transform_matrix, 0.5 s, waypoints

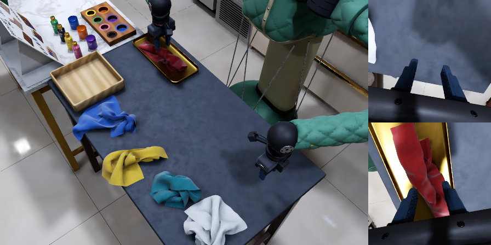R 583 -123 96, 0 0 -100, 99 12 0, 44. L 589 600 107, 0 0 -100, -99 -12 0, 42. Base. Camera 1094 902 1104, -30 -50 -81, -86 52 0
right matrix: -0.125 0.992 -0.004 0.583 0.992 0.125 0.000 -0.123 0.000 -0.004 -1.000 0.096; gripper: 0.044
left matrix: 0.122 -0.992 0.000 0.589 -0.992 -0.122 -0.002 0.600 0.002 0.000 -1.000 0.107; gripper: 0.042
base: 0.000 0.000 0.000

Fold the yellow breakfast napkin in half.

right matrix: -0.125 0.992 -0.004 0.639 0.992 0.125 -0.001 -0.011 0.000 -0.004 -1.000 0.127
left matrix: 0.122 -0.992 0.000 0.590 -0.992 -0.122 -0.002 0.601 0.002 0.001 -1.000 0.106
